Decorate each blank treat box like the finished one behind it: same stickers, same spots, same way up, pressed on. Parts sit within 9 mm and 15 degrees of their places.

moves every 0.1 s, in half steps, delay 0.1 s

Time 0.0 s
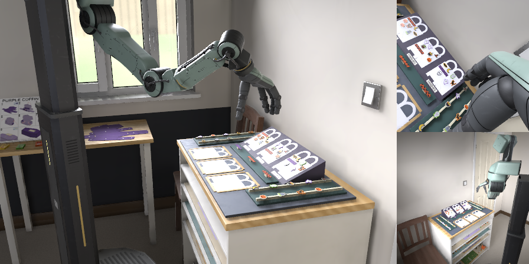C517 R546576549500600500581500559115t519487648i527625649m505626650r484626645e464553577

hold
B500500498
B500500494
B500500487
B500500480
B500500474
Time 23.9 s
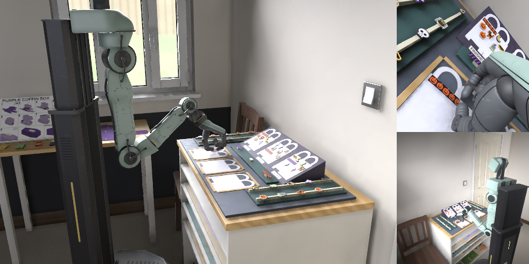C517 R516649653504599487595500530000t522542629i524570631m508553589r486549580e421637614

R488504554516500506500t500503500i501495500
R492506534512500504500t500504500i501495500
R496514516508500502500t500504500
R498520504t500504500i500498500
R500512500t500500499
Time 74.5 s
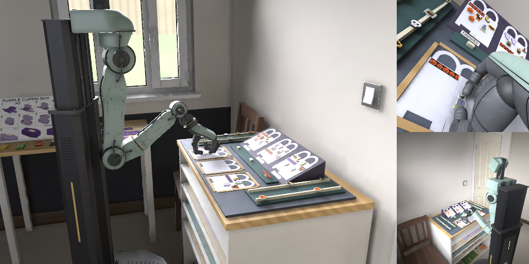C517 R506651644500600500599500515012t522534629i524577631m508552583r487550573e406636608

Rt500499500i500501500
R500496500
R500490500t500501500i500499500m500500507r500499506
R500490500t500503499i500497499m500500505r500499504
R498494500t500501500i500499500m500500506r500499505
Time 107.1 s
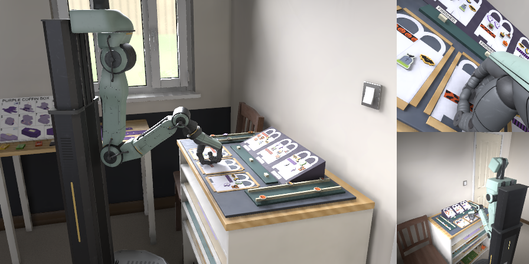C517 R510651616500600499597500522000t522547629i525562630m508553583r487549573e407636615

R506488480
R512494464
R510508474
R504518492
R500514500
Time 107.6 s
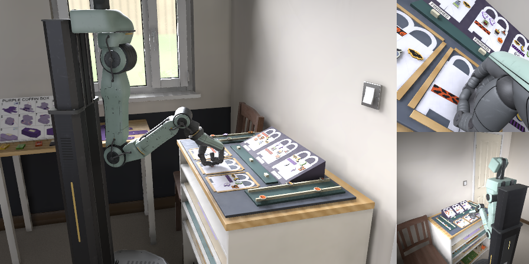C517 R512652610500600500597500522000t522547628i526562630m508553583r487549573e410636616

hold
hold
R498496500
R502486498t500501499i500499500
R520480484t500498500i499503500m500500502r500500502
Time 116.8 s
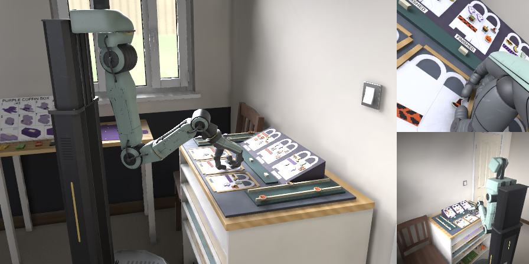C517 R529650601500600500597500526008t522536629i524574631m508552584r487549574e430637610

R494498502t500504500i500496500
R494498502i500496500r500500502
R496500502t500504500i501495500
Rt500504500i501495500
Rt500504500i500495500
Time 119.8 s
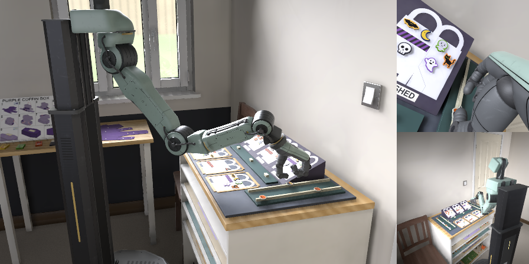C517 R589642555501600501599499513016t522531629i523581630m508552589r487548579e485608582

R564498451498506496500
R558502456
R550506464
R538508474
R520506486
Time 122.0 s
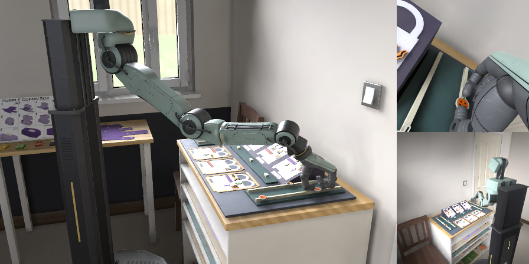C517 R604647544503600500599497510009t522535628i524575630m508552586r487548576e496593575

R486478518m500501497
R472468534r500501498
R460472548
R452482558
R449488564500500502500
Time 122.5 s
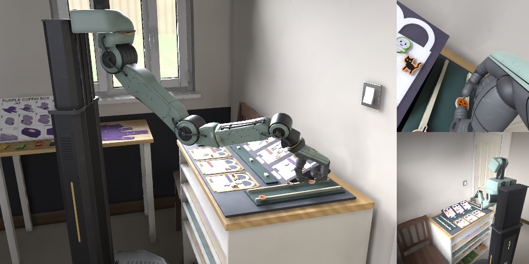C517 R598642551504600500599496509010t522536628i524575631m508553583r487550574e490602580

R443492574
R435494581
R433498585
R433500585
R433502585502500504500
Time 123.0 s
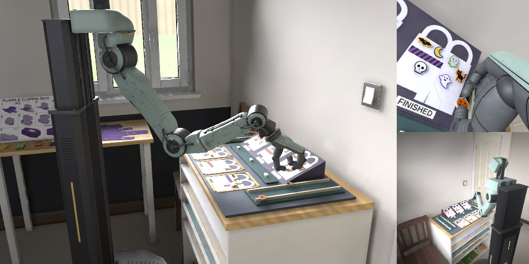C517 R580640574504600500599496509010t522536628i524575631m508553583r487550573e473621595

R433502583
R433504585
R433504585
R433506585500500504500
R433506583
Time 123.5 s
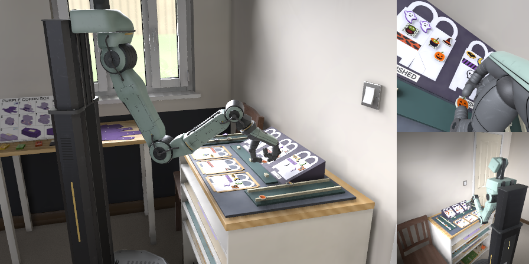C517 R561640597503600500600497509010t522536628i524575631m508553583r487550573e457630606

R433506585502502502500
R433506585502502502500
R433508585
R435508583
R435508583
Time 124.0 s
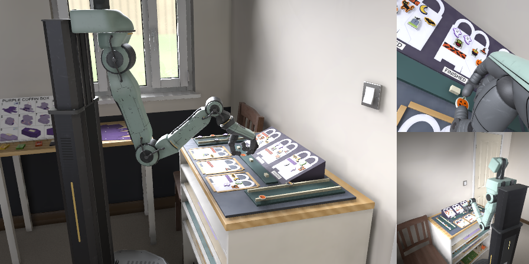C517 R542642620502600500600498507010t522536628i524575631m508553583r487550573e439635614

R433508583
R433508583500500502500
R433508583
R435510583502500504500
R435510583
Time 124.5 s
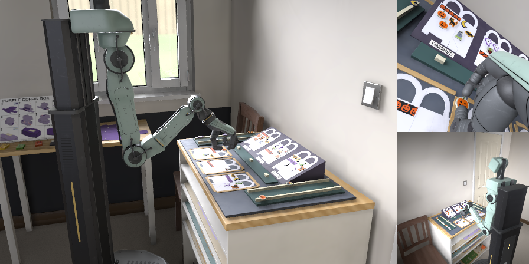C517 R525644641502600499600498507010t522536628i524575631m508553583r487550573e427637615

R435512581
R441514572
R456514556
R472512536
hold
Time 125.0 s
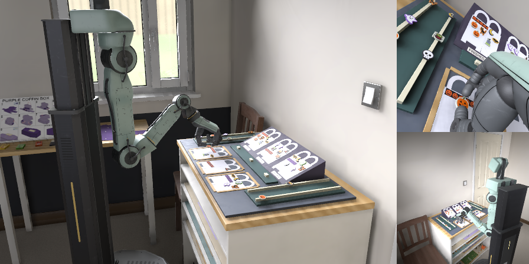C517 R509647661501600499600499507010t522536628i524575631m508553583r487550573e420637613

R498502502
hold
R500500500500500500500
hold
hold
R500506500500502500500
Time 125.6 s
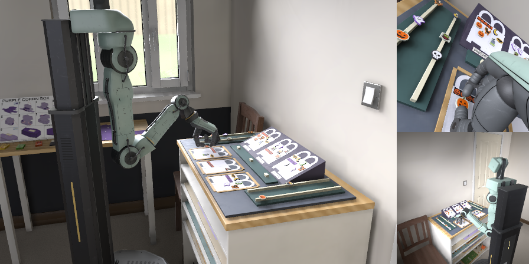C517 R507648663501600500600499507010t522536628i524575631m508553583r487550573e419637612

R500514500500504500500
R500514500
R500508500
R500506500t500501500i500499500
Rt500499500i500501500
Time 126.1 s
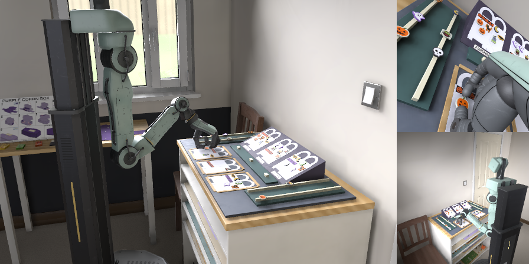C517 R507651663501600500600499505010t522536628i524575631m508553583r487550573e418637611

R500498498
R500492498t500501500i500499499m499499507r500499506
R500492498t500503500i500497499m500499504r500499504
R498496498t500501500i500499500m500500505r500499505
R498498498t500503500i500496500
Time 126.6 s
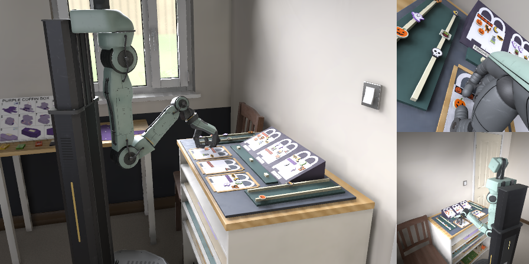C517 R507650663501600500600499505007t522537628i524574630m508552588r487549578e419637612

R498500498t500504500i500496500
R500500498i500495500
Rt500503500i500495500
R500500500t500503500i500495500
R500502500t500503500i501495500
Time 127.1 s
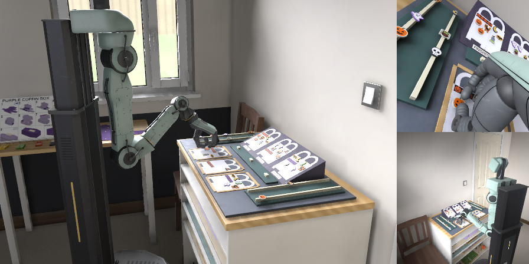C517 R507650663501600500600499505000t522541629i524568631m508552589r487548580e418637611

R500510500t500504500i501495500
R500516500t500504500
Rt500504500i500498500
R498508500t500504501
hold
Rt500504501
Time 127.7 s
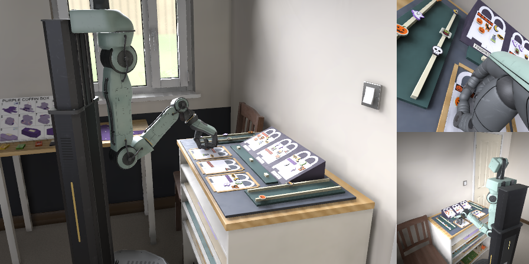C517 R507651663501600500600499505000t522547629i525563630m508553589r487548580e418637611

R500506498t500501499i500498499m500500499r500500499
R500498498m500500497r500500497
R500486502t501501499
R504468516t501497500i500503500
R508458534t500490501i498512501m500500502r500500501
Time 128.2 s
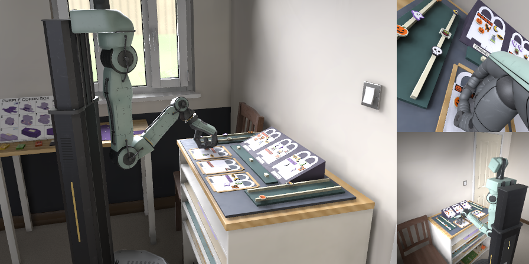C517 R507649663501600500600500505000t522547629i525563630m508553586r487548577e420637613

R515464564500498500500t500485501i498517500r500500503
R521474588500498498500t500487501i498514500
R523484596500498498500m500500502
R521492598502496498500t500498499
R521496596i500501500
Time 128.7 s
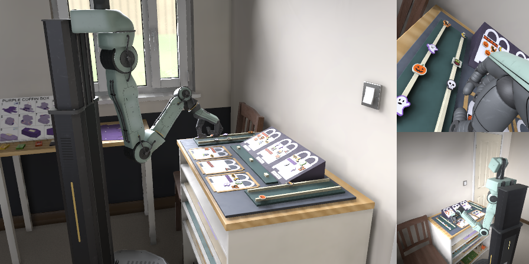C517 R512641684502600500600498507016t522532630i523580630m508553589r487548580e434635629

R521500590502498498500
R517508570
R510514544502498500500
R504510518
hold
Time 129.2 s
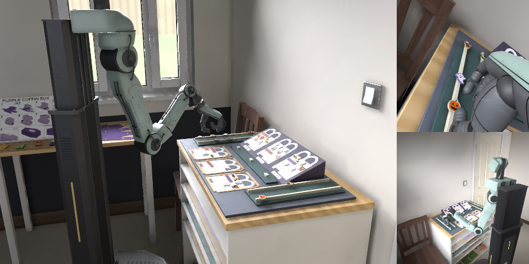C517 R516643703502600500600498509016t522532629i523581630m508553590r487548580e440632638

hold
hold
R498512500
R496522498498500498500
R496520498
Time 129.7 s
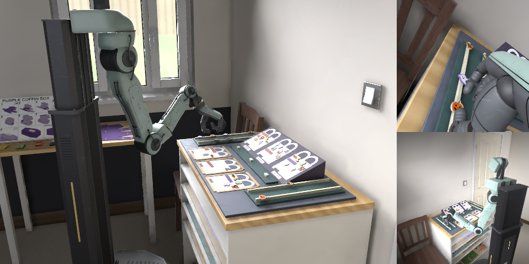C517 R516645703503600500600497509016t522532629i523581630m508553590r487548580e439633637

R500512498t500502500i500498500
Rt500505500i500495500
R500504500
Ri500495500
Rt501500500i500495500
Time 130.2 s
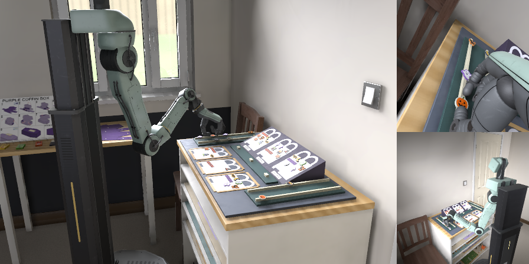C517 R515647703503600500600497509010t522536629i523577630m508553590r487548580e438633636

Rt500497500i500499500
Rt500499499i500498499m500500498r500500499
Rm500500496r500500497
R498498500t500502499i500497499r500500496
R498496500t500501500m500500496r500500496
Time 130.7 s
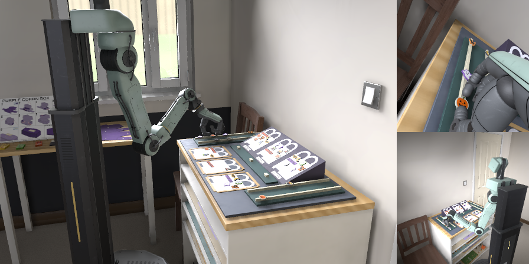C517 R516647703503600500600497509010t522535628i524575630m508553587r487548578e438633636

R498492496t500501500m500500496r500501497
R494484474
R486478448t500502499r500501499
R475484422500500502500
R471492402500502504500
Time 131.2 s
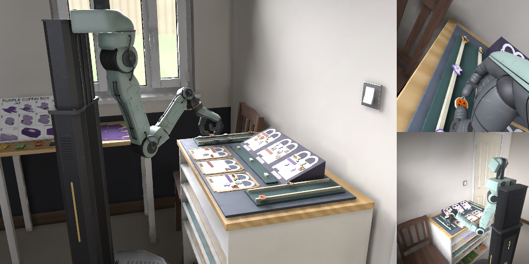C517 R512644692503600500600497509009t522535629i524575631m508553583r487550574e435635630

R469500396
R469504396
R469508396498502502500
R469512402498502504500
R477516426
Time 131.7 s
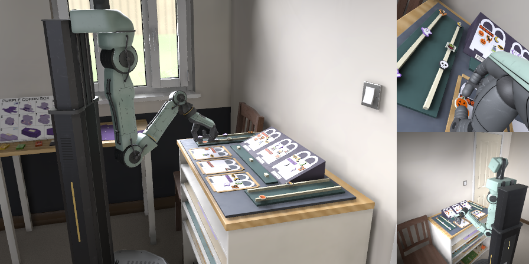C517 R503645664501600500600499507009t522536629i524575631m508553583r487550574e419637612

R486518452
R494512478
hold
hold
R502514500500504500500
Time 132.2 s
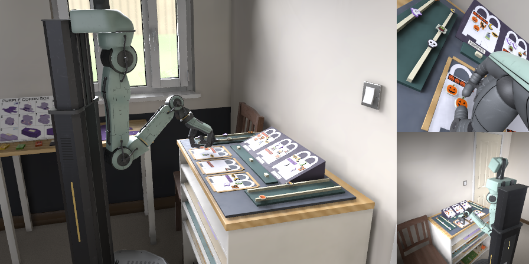C517 R502647657500600500600500507009t522536629i524575631m508553583r487550574e413637608

R502524498500508500500
R502520498
R500510500t500501499i500498499
R500506500t500501500i500499500
Rt500499500i500501500
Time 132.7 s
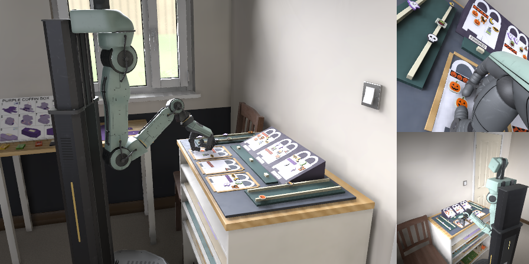C517 R502651657500600500600500504009t522536629i524575631m508553583r487550574e411636606

R500496500
R500492500t500501500i500499500m500500507r500499506
R500492498t500503499i500497499m500500505r500499504
R498494498m500500501r500500501
Rt500502500i500498500m499500502r500500502
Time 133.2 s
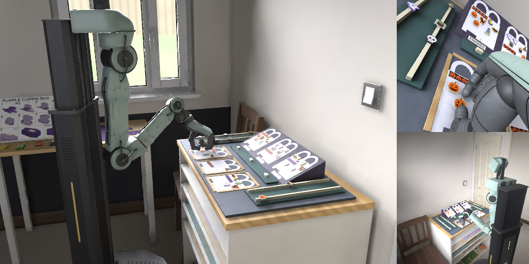C517 R502650657500600500600500504007t522537628i524573630m508552587r487549578e412636607

R498498498t500503501i500496501
R498500498t500503501i500496501m500500503
Rt500503500i501495500
Rt500504500i501494500
R500502500t500504500i501495500
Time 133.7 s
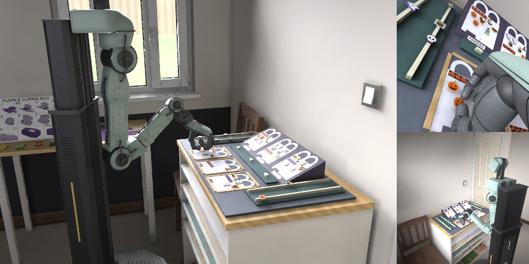C517 R501650656500600500600500504000t522541629i525567631m508552589r487549580e412636606

R500510500t500504500i500495500
R500516500t500504500
R500512500t500504500
Rt500504500
Rt500504500
